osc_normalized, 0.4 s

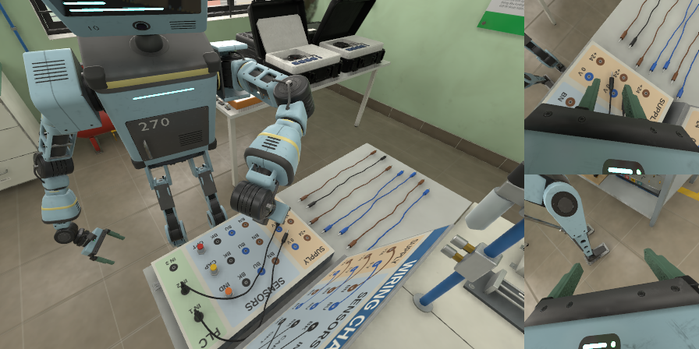R 75 -374 482, 27 63 -73, 90 -44 -5, 110. L 509 186 957, -31 51 -80, 84 54 2, 41. Base. Camera 873 -62 1512, -64 35 -69, 46 89 3

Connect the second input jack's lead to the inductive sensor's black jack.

[0.000, 0.000, 0.000, 0.000, 0.000, 0.000, -1.00, -0.004, 0.063, -0.161, 0.033, 0.074, -0.016, 0.26, 0.000, 0.000, 0.000]
